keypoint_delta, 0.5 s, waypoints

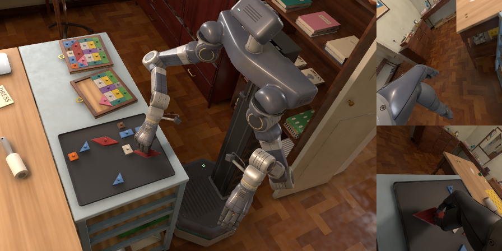R -7 1249 906, 0 100 0, -42 0 -91, 2, tips 15 34 124, 16 58 126, 6 44 71, -10 40 63, -21 39 56. L 308 1126 573, 0 100 0, 54 0 84, 96, tips 15 12 123, 21 -106 124, 4 -106 125, -13 -107 122, -28 -104 102. Base. Camera 1296, 11 75 65, 99 -14 0

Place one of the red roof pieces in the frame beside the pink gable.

R438470567501500493497500506t501508498i501493498m500500495r500501496l500501497 L500500500 B500500500
